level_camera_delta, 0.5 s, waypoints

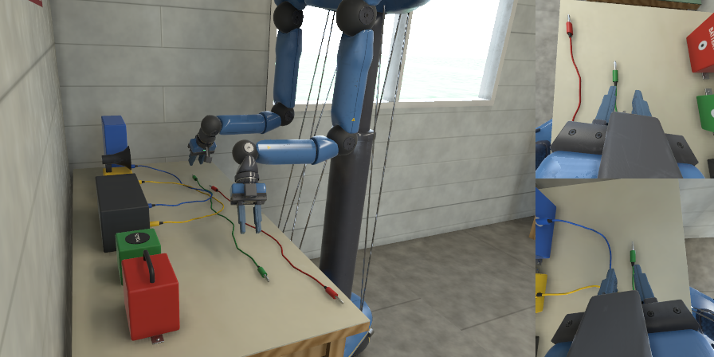R -266 500 1589, -34 78 52, 84 0 54, 32. L -21 499 1000, 12 77 -62, -98 -1 -21, 31. Base. Camera 1405, 2 33 94, 100 -5 0

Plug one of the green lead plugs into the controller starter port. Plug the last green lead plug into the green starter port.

R514525511500520500500 L521523491500479498500
